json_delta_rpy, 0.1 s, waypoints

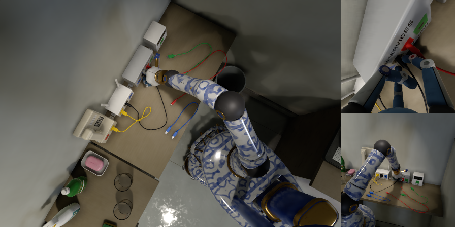R 676 88 55, 56 22 -80, -74 -30 -60, 29, tips 0 29 102, 16 10 147, -16 10 147. Base. Camera 332 203 1360, 9 -7 -99, -64 -77 -1

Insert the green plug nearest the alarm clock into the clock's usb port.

{"arm": {"position": {"x": -8.6, "y": -39.2, "z": 25.5}, "rotation": {"roll": 0.8, "pitch": -2.0, "yaw": 7.5}, "thumb": {"thumb_x": 0.0, "thumb_y": -0.1, "thumb_z": 0.7}, "index": {"index_x": 0.0, "index_y": 0.2, "index_z": 0.4}, "middle": {"middle_x": 0.1, "middle_y": -0.2, "middle_z": 0.0}}, "base": {"forward": 0.1, "left": 0.1, "turn_left": 0.0}}
